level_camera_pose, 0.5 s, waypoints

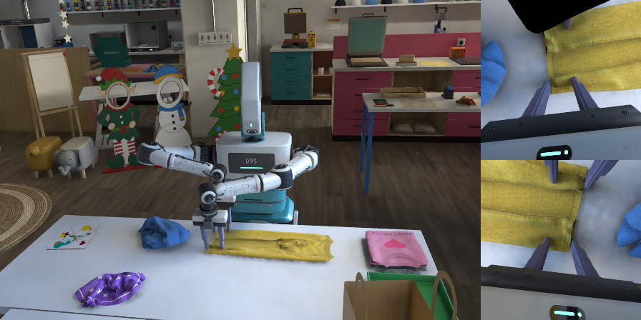R -119 940 1664, -1 100 1, -99 -1 17, 50. L -142 937 1533, 4 98 21, 99 0 -17, 52. Base. Camera 1725, -1 35 94, 100 4 0
R470735666499600501401499517050 L464734633504598521599500483052 B500500500

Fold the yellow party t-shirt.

R470735666499600500401499517050 L464735633504598521599500483052
